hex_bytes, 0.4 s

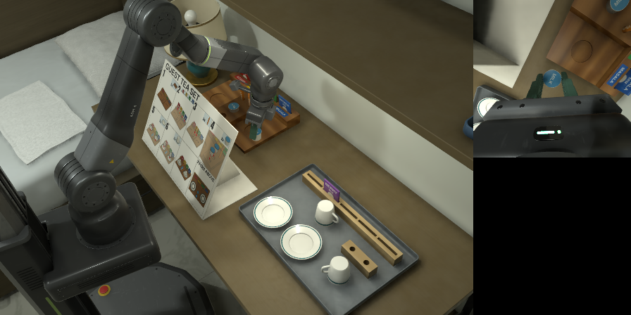R -41 1026 1086, -19 98 7, 37 1 93, 36. Base. Camera 1126, -7 72 69, 100 10 0

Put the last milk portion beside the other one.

C14A9990783F7F3692B85800800800
